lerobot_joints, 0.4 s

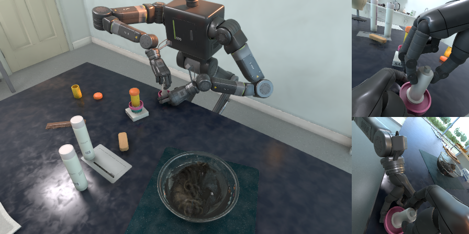R joints 104 24 -101 124 68 -49 36, 344 62 93, 0 -1 -100, 28 96 -1, 20, tips 15 29 124, 24 64 125, 7 64 125, -10 43 56, -22 42 51. L joints -1 43 -26 138 30 -41 66, 346 65 19, 2 -79 -61, -100 0 -3, 51, tips 14 -12 124, 23 -79 125, 6 -76 125, -10 -43 56, -22 -42 51. Torso joints 187. Base. Camera 1103 758 765, -59 -48 -65, -64 77 1
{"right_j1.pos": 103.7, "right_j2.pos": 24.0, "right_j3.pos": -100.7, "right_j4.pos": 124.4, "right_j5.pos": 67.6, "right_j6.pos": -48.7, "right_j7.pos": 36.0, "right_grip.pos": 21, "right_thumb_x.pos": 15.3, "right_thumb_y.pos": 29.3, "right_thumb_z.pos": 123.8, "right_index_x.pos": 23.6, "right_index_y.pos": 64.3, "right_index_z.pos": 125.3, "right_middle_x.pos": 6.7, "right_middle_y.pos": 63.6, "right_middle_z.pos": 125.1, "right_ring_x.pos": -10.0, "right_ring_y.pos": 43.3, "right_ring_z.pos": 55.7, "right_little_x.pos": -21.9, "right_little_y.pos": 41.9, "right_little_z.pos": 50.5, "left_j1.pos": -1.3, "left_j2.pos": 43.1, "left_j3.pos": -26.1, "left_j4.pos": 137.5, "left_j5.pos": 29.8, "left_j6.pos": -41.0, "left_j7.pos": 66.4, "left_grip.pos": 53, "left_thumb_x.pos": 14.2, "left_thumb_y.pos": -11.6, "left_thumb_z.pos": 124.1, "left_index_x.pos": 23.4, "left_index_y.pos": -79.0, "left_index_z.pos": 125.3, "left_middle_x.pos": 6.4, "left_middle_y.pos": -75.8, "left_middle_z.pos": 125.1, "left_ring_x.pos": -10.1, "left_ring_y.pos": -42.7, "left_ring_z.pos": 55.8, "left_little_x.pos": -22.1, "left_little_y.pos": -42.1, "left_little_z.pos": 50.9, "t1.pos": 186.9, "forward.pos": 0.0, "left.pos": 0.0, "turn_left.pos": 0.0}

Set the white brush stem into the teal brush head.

{"right_j1.pos": 100.6, "right_j2.pos": 12.8, "right_j3.pos": -97.6, "right_j4.pos": 129.7, "right_j5.pos": 49.7, "right_j6.pos": -84.1, "right_j7.pos": 93.1, "right_grip.pos": 5, "right_thumb_x.pos": 18.7, "right_thumb_y.pos": 47.1, "right_thumb_z.pos": 118.5, "right_index_x.pos": 21.6, "right_index_y.pos": 52.8, "right_index_z.pos": 122.0, "right_middle_x.pos": 6.6, "right_middle_y.pos": 57.9, "right_middle_z.pos": 123.3, "right_ring_x.pos": -10.3, "right_ring_y.pos": 42.7, "right_ring_z.pos": 56.0, "right_little_x.pos": -21.5, "right_little_y.pos": 41.9, "right_little_z.pos": 50.5, "left_j1.pos": -1.2, "left_j2.pos": 43.2, "left_j3.pos": -25.8, "left_j4.pos": 137.9, "left_j5.pos": 29.9, "left_j6.pos": -41.4, "left_j7.pos": 66.7, "left_grip.pos": 37, "left_thumb_x.pos": 16.8, "left_thumb_y.pos": -23.3, "left_thumb_z.pos": 123.2, "left_index_x.pos": 22.8, "left_index_y.pos": -71.5, "left_index_z.pos": 124.6, "left_middle_x.pos": 6.4, "left_middle_y.pos": -70.9, "left_middle_z.pos": 123.9, "left_ring_x.pos": -10.2, "left_ring_y.pos": -42.8, "left_ring_z.pos": 55.7, "left_little_x.pos": -21.5, "left_little_y.pos": -41.7, "left_little_z.pos": 51.2, "t1.pos": 185.7, "forward.pos": 0.0, "left.pos": 0.1, "turn_left.pos": 0.0}
